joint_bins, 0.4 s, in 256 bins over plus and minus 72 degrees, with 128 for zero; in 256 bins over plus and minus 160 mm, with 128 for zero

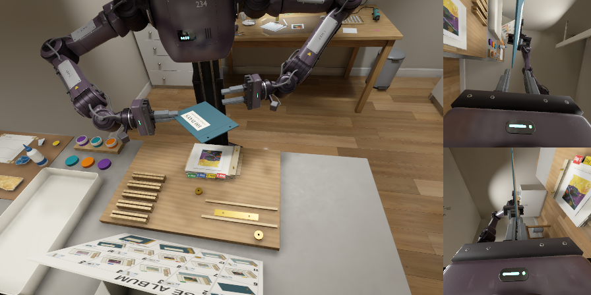R joints 48 67 -69 108 -24 52 -46, 422 -76 222, -10 99 -8, 9 -7 -99, 2. L joints 35 86 -77 129 7 41 -38, 343 89 222, 15 -99 0, -1 0 100, 30. Torso joints 791. Base. Camera 984 96 663, -68 -4 -73, 2 100 -8

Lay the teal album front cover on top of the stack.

118 129 131 134 140 124 138 0 128 127 128 128 128 127 128 69 128 128 128 128
